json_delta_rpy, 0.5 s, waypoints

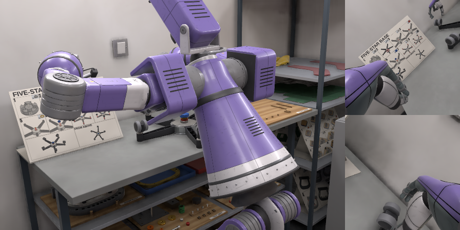R 726 -189 128, 0 0 -100, 97 23 0, 64, tips 15 7 125, 24 86 126, 7 86 126, -10 41 66. L 380 338 222, 0 0 -100, -97 24 0, 0, tips 14 -41 123, 22 -50 125, 4 -50 125, -13 -51 122. Base. Camera -798 804 582, 76 -58 -29, -61 -79 -4

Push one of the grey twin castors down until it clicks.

{"right": {"position": {"x": -69.4, "y": -68.6, "z": 47.8}, "rotation": {"roll": 0.0, "pitch": 0.1, "yaw": -3.8}, "grip": 0.66, "thumb": {"thumb_x": 0.3, "thumb_y": -0.5, "thumb_z": 0.0}, "index": {"index_x": 0.0, "index_y": -0.2, "index_z": 0.0}, "middle": {"middle_x": 0.0, "middle_y": -0.2, "middle_z": 0.0}, "ring": {"ring_x": 0.0, "ring_y": -0.1, "ring_z": -0.5}}, "left": {"position": {"x": -0.1, "y": -0.1, "z": 0.1}, "thumb": {"thumb_x": 0.9, "thumb_y": -2.4, "thumb_z": -0.6}, "index": {"index_x": -0.4, "index_y": 2.6, "index_z": -0.7}, "middle": {"middle_x": 0.1, "middle_y": 1.1, "middle_z": -0.6}, "ring": {"ring_x": 0.0, "ring_y": 0.1, "ring_z": 0.0}}, "base": {"forward": -0.1, "left": 0.0, "turn_left": 0.0}}
